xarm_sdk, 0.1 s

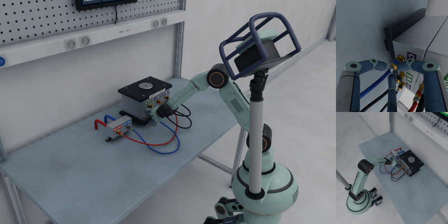R 612 13 68, 64 -39 -66, 32 -64 70, 25, tips 0 -21 133, 18 10 133, -17 11 132. Base. Camera -279 1257 1009, 46 -73 -51, -83 -55 4
arm.set_servo_cartesian([611.9, 13.0, 67.8, 133.3, -16.8, 43.2])
arm.set_gripper_position(151)
arm.move_thumb(0.0, -20.9, 133.0)
arm.move_index(17.8, 10.1, 132.5)
arm.move_middle(-17.4, 10.6, 132.4)
base.move(0.0, 0.0, 0.0)

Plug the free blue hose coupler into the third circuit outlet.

arm.set_servo_cartesian([611.4, 12.5, 68.1, 133.3, -17.0, 43.3])
arm.set_gripper_position(172)
arm.move_thumb(0.0, -21.7, 132.8)
arm.move_index(18.5, 10.8, 133.1)
arm.move_middle(-21.6, 10.9, 132.4)
base.move(0.2, 0.0, 0.0)
